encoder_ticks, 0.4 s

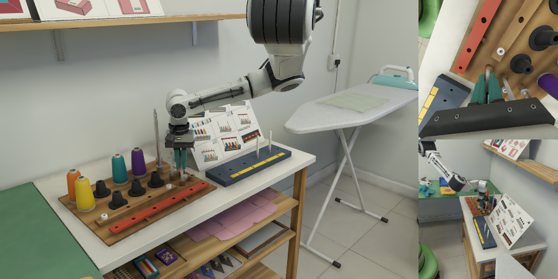R joints 85 65 -115 107 58 -76 99, 708 -244 888, 0 0 -100, 93 37 0, 10. Torso joints 584. Base. Camera 176 641 1396, 40 -84 -38, -91 -42 -2
3021,2783,739,3264,2703,1182,3179,10,584,0,0,2048

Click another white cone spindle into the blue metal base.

3023,2791,747,3278,2711,1171,3182,0,584,0,0,2048
